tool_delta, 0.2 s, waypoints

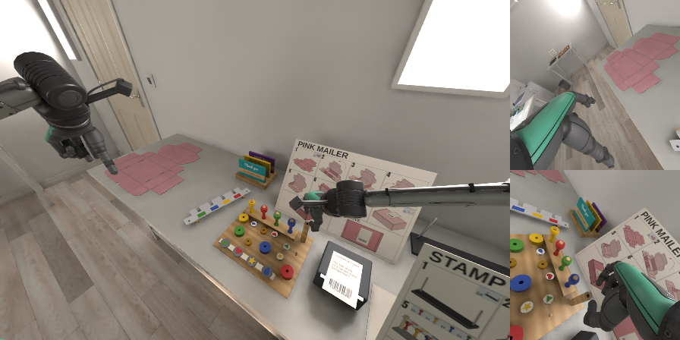R 164 446 350, -1 100 0, -5 0 100, 18, tips 17 24 106, 17 70 108, 6 44 74, -10 40 66, -21 39 60. L -388 237 366, 0 100 1, 84 1 -55, 96, tips 15 12 123, 24 -106 124, 6 -107 125, -10 -40 66, -21 -39 59. Base. Head 9 31. Camera 565, -1 59 81, 100 1 0

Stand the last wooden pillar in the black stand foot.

R500500506500500500501t500500500i500500500m500500500r500500500l501500499 L500500500t501500500i500500500m499500500r500500500l500500500 B500500500 E500500
